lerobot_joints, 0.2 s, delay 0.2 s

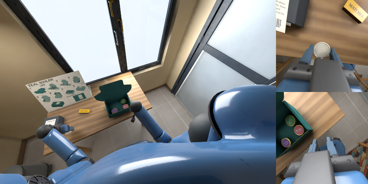R joints -27 -8 123 -16 -102 46, 411 -117 138, 32 -14 -94, -41 -91 0, 32. L joints 39 4 101 8 -92 -32, 431 459 79, 26 3 -97, 10 -100 -1, 56. Torso joints 687. Base. Camera 99 -22 862, 54 -17 -82, -30 -95 0
{"right_j1.pos": -26.6, "right_j2.pos": -7.7, "right_j3.pos": 122.8, "right_j4.pos": -15.9, "right_j5.pos": -101.6, "right_j6.pos": 45.5, "right_grip.pos": 34, "left_j1.pos": 38.9, "left_j2.pos": 3.7, "left_j3.pos": 100.9, "left_j4.pos": 7.8, "left_j5.pos": -91.6, "left_j6.pos": -32.2, "left_grip.pos": 60, "t1.pos": 686.6, "forward.pos": 0.0, "left.pos": 0.0, "turn_left.pos": 0.0}

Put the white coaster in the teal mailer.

{"right_j1.pos": -26.6, "right_j2.pos": -7.7, "right_j3.pos": 122.8, "right_j4.pos": -15.8, "right_j5.pos": -101.5, "right_j6.pos": 45.5, "right_grip.pos": 34, "left_j1.pos": 24.3, "left_j2.pos": 1.3, "left_j3.pos": 105.5, "left_j4.pos": 4.7, "left_j5.pos": -92.3, "left_j6.pos": -17.9, "left_grip.pos": 56, "t1.pos": 686.6, "forward.pos": 0.0, "left.pos": 0.0, "turn_left.pos": 0.0}
